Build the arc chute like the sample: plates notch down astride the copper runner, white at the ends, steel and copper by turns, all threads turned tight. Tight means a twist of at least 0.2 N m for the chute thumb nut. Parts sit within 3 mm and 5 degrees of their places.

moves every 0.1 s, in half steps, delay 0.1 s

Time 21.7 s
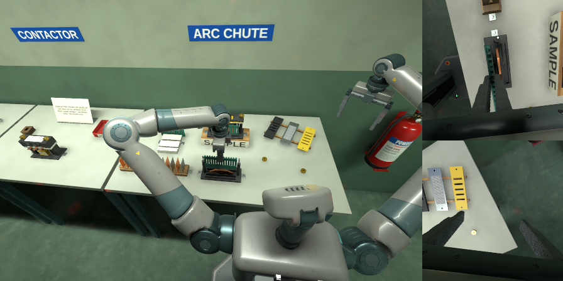C547 R653668420500600500573500432128e681628344 L501699392499600500513500599009e424616360

L501560496
L501540496
L500520498
hold
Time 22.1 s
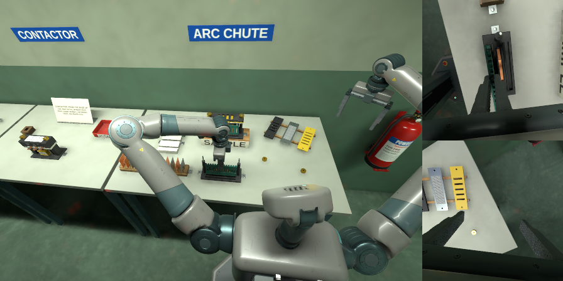C547 R653668419500600500573500432128e681628344 L501710392500600500513500599009e424619364

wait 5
L498498498
hold
hold
L498500500
L498504500
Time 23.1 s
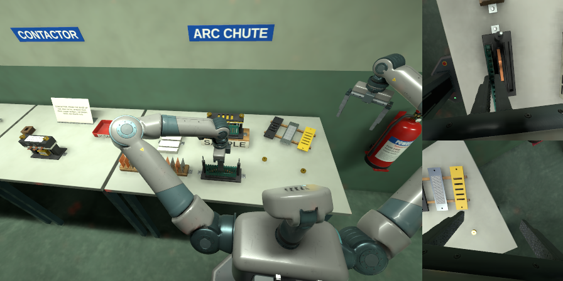C547 R653668419500600500573500432128e681628344 L501711392500600500513500599009e424619364

L500510500
L500514498e502510514
L498514498
L496514497
